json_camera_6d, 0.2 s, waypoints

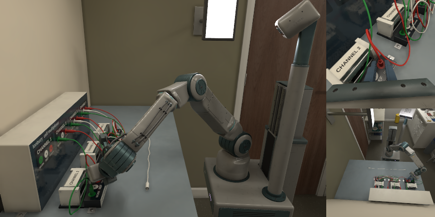R -225 235 791, -48 46 74, 77 -17 61, 20. Base. Camera 530, 2 -95 -32
{"arm": {"position": [-0.225, 0.235, 0.791], "rotation": [-0.412, -0.870, 0.272, 0.772, -0.174, 0.611], "gripper": 0.020}, "base": [0.000, 0.000, 0.000]}

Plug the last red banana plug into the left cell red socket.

{"arm": {"position": [-0.225, 0.236, 0.792], "rotation": [-0.410, -0.870, 0.273, 0.771, -0.171, 0.614], "gripper": 0.020}, "base": [0.000, 0.000, 0.000]}
